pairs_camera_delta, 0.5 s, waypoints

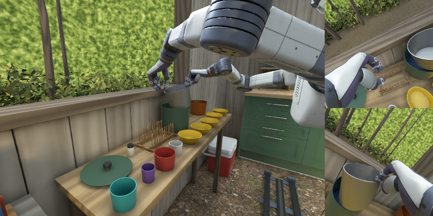R 156 -135 925, -48 76 44, -67 -64 37, 0, tips 1 49 119, 21 44 123, 7 56 127, -10 43 56, -22 41 51. L -4 -94 719, 15 89 43, 83 13 -55, 20, tips 15 -29 124, 24 -64 125, 6 -64 125, -10 -40 66, -21 -39 60. Base. Camera 362, 0 -97 -24

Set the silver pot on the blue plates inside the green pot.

R: position x=-11 y=+21 z=+11 rotation rx=+0.1 ry=+0.0 rz=+0.1 thumb thumb_x=+17 thumb_y=+23 thumb_z=-11 index index_x=-2 index_y=-9 index_z=-4 middle middle_x=-2 middle_y=-20 middle_z=-11 ring ring_x=+0 ring_y=+0 ring_z=+0 little little_x=+1 little_y=+0 little_z=+1 | L: position x=+0 y=+0 z=+0 rotation rx=-0.6 ry=+0.0 rz=-0.1 thumb thumb_x=+0 thumb_y=+0 thumb_z=+0 index index_x=+0 index_y=+0 index_z=+0 middle middle_x=+0 middle_y=+0 middle_z=+0 ring ring_x=+0 ring_y=+0 ring_z=+0 little little_x=-1 little_y=+0 little_z=+0 | base forward=+0 left=+0 turn_left=+0.0
